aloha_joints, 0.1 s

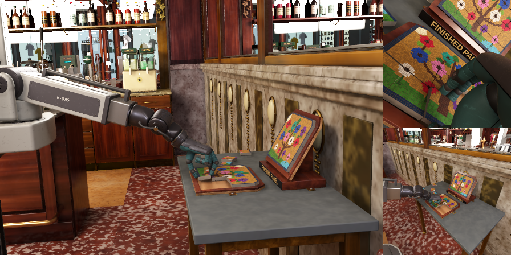R joints 21 74 48 21 -32 -29, 662 -181 34, 14 -2 -99, 99 -9 14, 37, tips 15 17 122, 23 69 123, 6 69 123, -8 29 65, -17 31 56. Torso joints 597. Base. Camera 411 -1493 410, 16 97 -16, 99 -17 -4
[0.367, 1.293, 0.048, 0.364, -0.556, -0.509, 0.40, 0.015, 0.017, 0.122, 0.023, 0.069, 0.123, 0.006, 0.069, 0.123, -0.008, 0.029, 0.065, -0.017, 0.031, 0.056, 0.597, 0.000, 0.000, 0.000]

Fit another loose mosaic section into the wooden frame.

[0.368, 1.294, 0.048, 0.363, -0.557, -0.508, 0.24, 0.015, 0.028, 0.120, 0.023, 0.063, 0.122, 0.006, 0.063, 0.121, -0.008, 0.029, 0.064, -0.016, 0.031, 0.057, 0.597, 0.000, 0.000, 0.000]
